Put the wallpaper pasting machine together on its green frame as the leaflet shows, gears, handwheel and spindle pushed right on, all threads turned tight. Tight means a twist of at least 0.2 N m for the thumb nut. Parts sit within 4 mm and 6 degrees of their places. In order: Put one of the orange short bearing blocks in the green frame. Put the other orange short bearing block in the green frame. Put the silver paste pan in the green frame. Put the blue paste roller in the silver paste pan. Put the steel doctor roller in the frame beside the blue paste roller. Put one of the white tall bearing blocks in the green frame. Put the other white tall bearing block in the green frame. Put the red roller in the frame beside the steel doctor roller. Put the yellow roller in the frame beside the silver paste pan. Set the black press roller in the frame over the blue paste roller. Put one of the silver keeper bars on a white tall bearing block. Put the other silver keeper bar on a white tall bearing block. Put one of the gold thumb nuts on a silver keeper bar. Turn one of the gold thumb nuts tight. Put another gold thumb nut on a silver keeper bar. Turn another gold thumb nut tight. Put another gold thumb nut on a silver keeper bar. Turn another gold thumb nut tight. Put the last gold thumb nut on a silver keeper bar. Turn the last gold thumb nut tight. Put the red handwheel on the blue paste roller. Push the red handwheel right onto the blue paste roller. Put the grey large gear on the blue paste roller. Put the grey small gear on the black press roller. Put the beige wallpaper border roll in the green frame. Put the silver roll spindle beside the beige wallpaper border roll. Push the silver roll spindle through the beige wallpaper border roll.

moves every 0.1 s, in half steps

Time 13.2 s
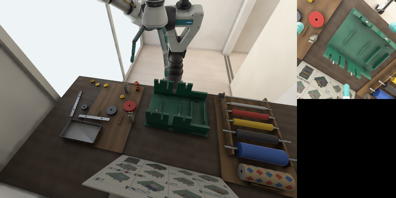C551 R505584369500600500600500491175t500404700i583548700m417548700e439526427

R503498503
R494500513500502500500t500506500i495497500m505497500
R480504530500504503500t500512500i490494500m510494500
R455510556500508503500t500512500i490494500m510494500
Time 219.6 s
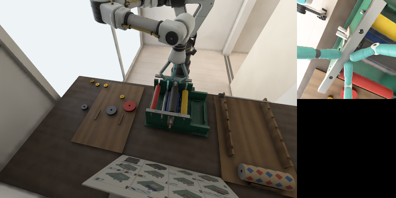C551 R529629382497600501476500403014t500484666i509508665m492508665e451549419

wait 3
R502500501
hold
hold
R502500501
hold
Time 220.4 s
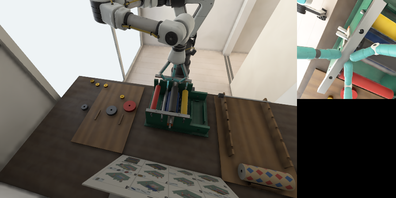C551 R529629382497600501476500403014t500484666i509508665m492508665e451549419

hold
hold
R503494500492498501500
R503490500484496500500
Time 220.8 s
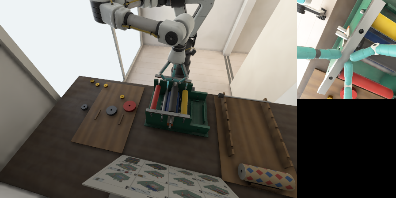C551 R529629382497600499476498403014t500484666i509508665m492508665e451549420

R503486500479494500500
R503486500477494499500
hold
hold
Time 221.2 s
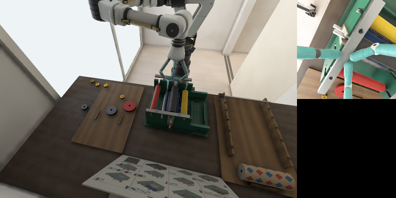C551 R529627381497599488479488403014t500484666i509508665m492508665e449548422

hold
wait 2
R503500503
R503502503498502499500
R503504503
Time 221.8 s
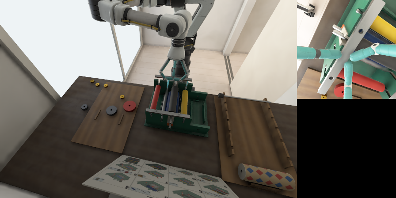C551 R529627381498599487479487403014t500484666i509508665m492508665e449548422

R502504501
R502506501
R502508501
R502510501
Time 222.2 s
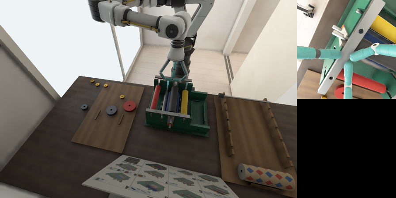C551 R529629381498599487478487403014t500484666i509508665m492508665e448549422

R502510501
R502510501
R503512503
R503512503
